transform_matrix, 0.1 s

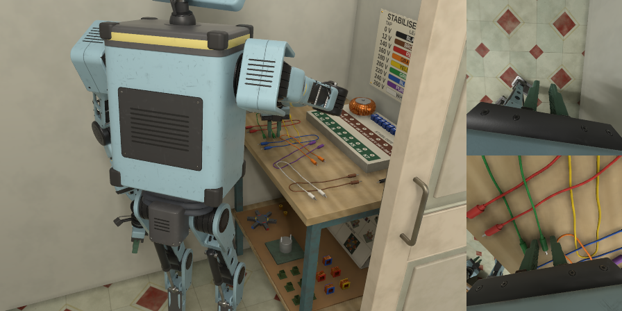R 476 -149 834, 0 0 -100, 41 -91 0, 24. L 34 288 474, -15 21 -97, 88 47 -4, 20. Base. Camera -1054 -537 1682, 80 30 -52, 34 -94 -2
right matrix: 0.913 0.407 -0.002 0.476 0.407 -0.913 -0.002 -0.149 -0.003 0.001 -1.000 0.834; gripper: 0.024
left matrix: -0.443 0.883 -0.153 0.034 0.859 0.467 0.210 0.288 0.257 -0.038 -0.966 0.474; gripper: 0.020
base: 0.000 0.000 0.000

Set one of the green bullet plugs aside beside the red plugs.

right matrix: 0.914 0.407 0.001 0.476 0.407 -0.914 -0.001 -0.149 0.001 0.002 -1.000 0.832
left matrix: -0.443 0.883 -0.153 0.034 0.859 0.467 0.211 0.288 0.258 -0.038 -0.966 0.474
